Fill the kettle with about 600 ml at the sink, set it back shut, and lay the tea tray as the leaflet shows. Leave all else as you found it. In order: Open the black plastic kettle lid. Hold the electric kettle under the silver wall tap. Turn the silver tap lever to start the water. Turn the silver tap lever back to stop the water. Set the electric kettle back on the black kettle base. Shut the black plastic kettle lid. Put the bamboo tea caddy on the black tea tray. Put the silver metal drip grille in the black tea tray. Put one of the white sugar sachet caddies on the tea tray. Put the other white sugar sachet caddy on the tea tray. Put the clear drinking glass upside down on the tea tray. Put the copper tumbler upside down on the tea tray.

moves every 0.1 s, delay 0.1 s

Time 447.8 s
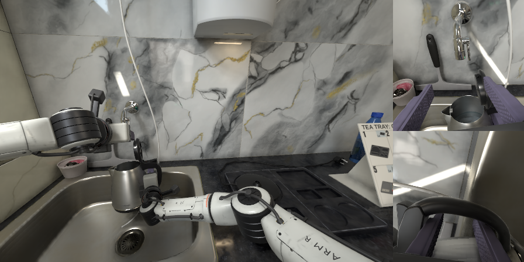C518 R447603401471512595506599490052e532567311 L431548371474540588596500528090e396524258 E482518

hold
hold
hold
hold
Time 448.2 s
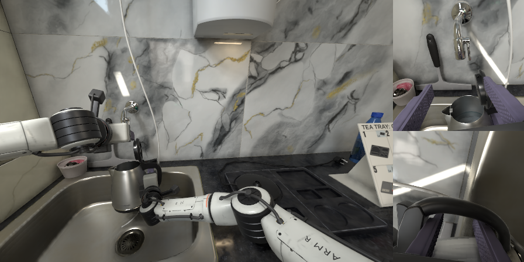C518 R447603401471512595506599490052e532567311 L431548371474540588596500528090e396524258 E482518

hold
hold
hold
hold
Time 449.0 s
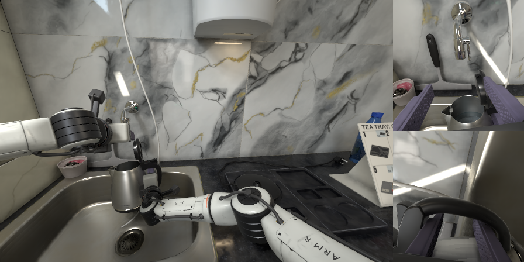C518 R447603401471512595506599490052e532567311 L431548371474540588596500528090e396524258 E482518

hold
hold
hold
hold
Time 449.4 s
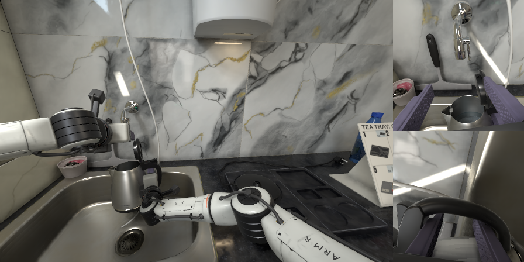C518 R447603401471512595506599490052e532567311 L431548371474540588596500528090e396524258 E482518

hold
hold
hold
hold
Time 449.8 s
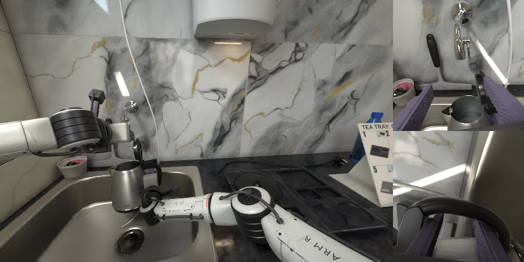C518 R447603401471512595506599490052e532567311 L431548371474540588596500528090e396524258 E482518

hold
hold
hold
hold
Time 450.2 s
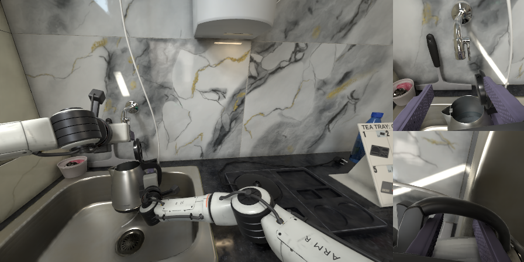C518 R447603401471512595506599490052e532567311 L431548371474540588596500528090e396524258 E482518

hold
hold
hold
hold
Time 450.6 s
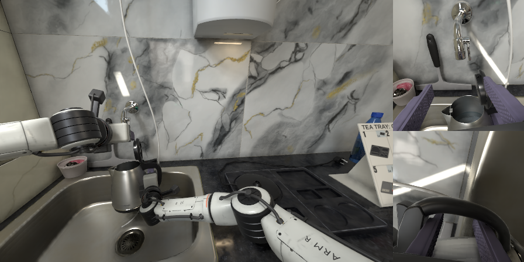C518 R447603401471512595506599490052e532567311 L431548371474540588596500528090e396524258 E482518

hold
hold
hold
hold
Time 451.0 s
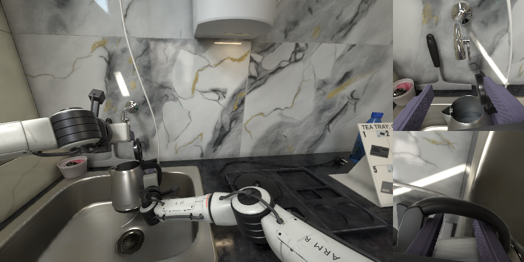C518 R447603401471512595506599490052e532567311 L431548371474540588596500528090e396524258 E482518

hold
hold
hold
hold
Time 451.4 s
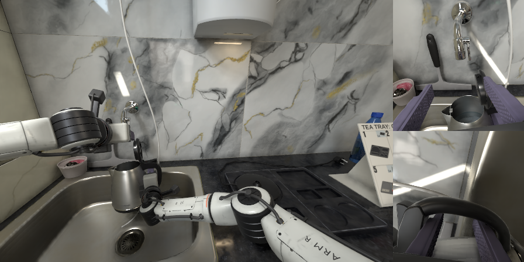C518 R447603401471512595506599490052e532567311 L431548371474540588596500528090e396524258 E482518

hold
hold
hold
hold
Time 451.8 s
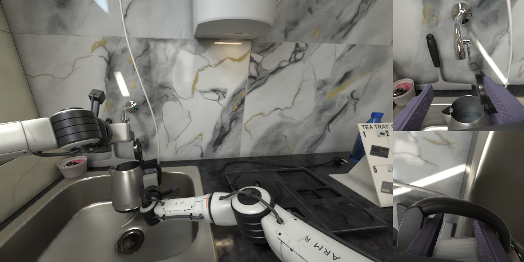C518 R447603401471512595506599490052e532567311 L431548371474540588596500528090e396524258 E482518

hold
hold
hold
hold
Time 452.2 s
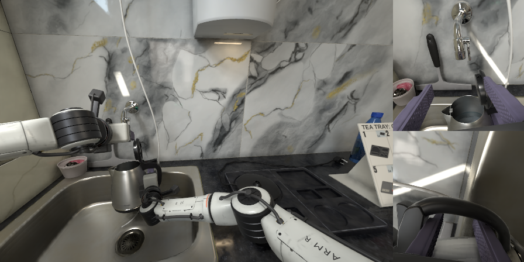C518 R447603401471512595506599490052e532567311 L431548371474540588596500528090e396524258 E482518

hold
hold
hold
hold
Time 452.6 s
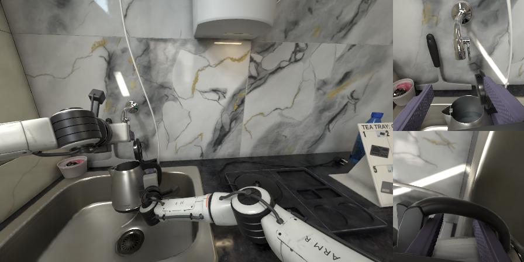C518 R447603401471512595506599490052e532567311 L431548371474540588596500528090e396524258 E482518

hold
hold
hold
hold
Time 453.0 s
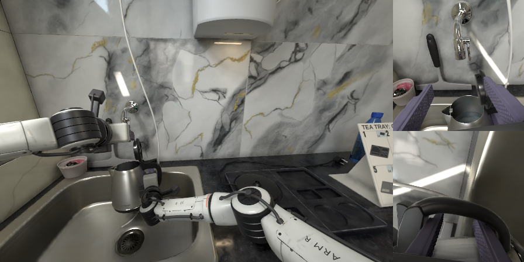C518 R447603401471512595506599490052e532567311 L431548371474540588596500528090e396524258 E482518

hold
hold
hold
hold
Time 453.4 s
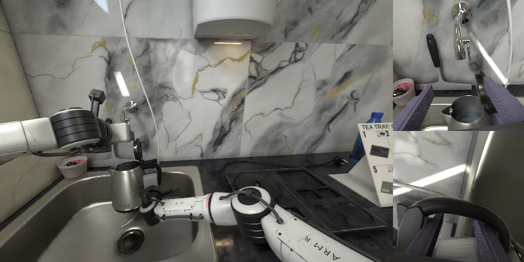C518 R447603401471512595506599490052e532567311 L431548371474540588596500528090e396524258 E482518

hold
hold
hold
hold
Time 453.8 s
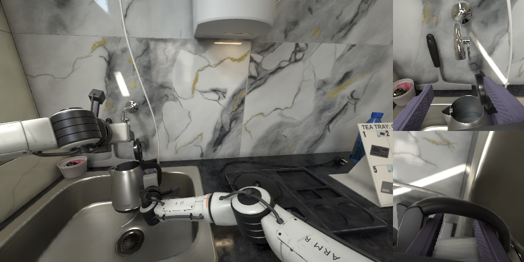C518 R447603401471512595506599490052e532567311 L431548371474540588596500528090e396524258 E482518

hold
hold
hold
hold
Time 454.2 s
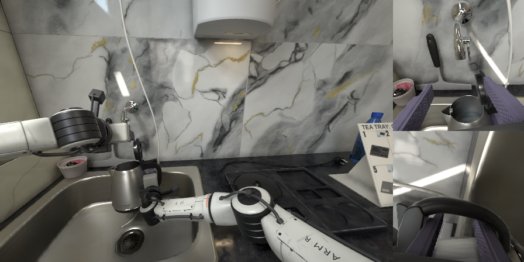C518 R447603401471512595506599490052e532567311 L431548371474540588596500528090e396524258 E482518

hold
hold
R503493490 L502495488
R507489480499500504500 L503491477
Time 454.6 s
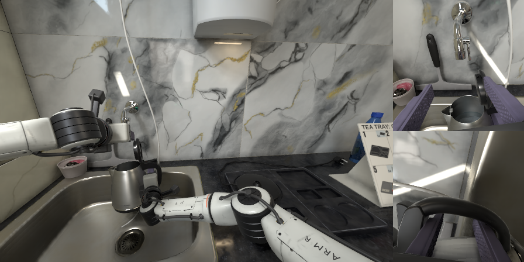C518 R447603401471512595506599490052e533567311 L431548371474541588596500528090e395523257 E482518

R509485475 L504485465500500500500
R511483475499501504500 L505484458e486487479
R517478477499501504500 L504484454e486486476
R523474480 L502485452499502500500e484489473
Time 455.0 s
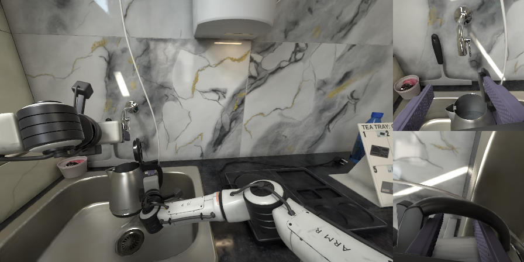C518 R453596389470511595505599490052e543563315 L433542352475540588596500528090e390519248 E482518

R530469489500501504500 L498488452497505500500
R533466495501501504500e537482506 L492491453496507499500
R536464500502501504500e538481504 L484497456495511499500
R537464501e537479502 L479502460494514500500
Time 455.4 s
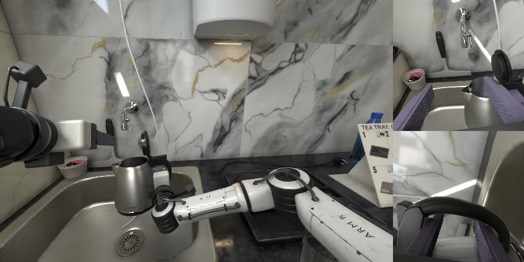C518 R465586385470510595504600491052e559556318 L430538335483544588598500519090e378520230 E482518

R538464501501501503500 L477506465493516500500e475525444
R538464500502501503500 L476507469493516500500
R540465501 L477506472493515500500
R541470501501502503500 L478508474494514499500
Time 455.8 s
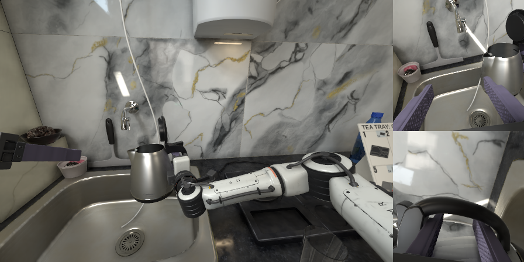C518 R482572386469507595503600494052e577547316 L420541320503552585600502496090e369532208 E482518

R543472502502502503500 L483504480496512499500
R545476501 L488503485497508500500
R547480502501501504500 L494501492498504501500
R548483503501501504500
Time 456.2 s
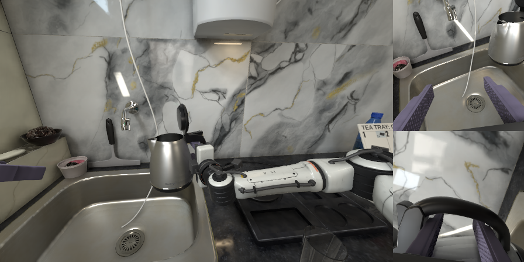C518 R503561386470504595503600497052e596544309 L413543312517557581598500480090e368537198 E482518

R549488503e540498474
R549491502500501503500
R549495502500501503500
R549496502
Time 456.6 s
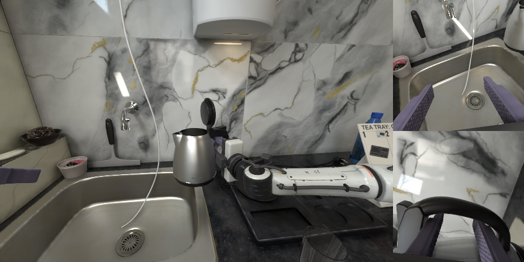C518 R524559387470502595502600498052e614545296 L413543312516557580598500480090e368537198 E482518

R549497502500501503500
R548497502
R549498502500501503500
R549498503
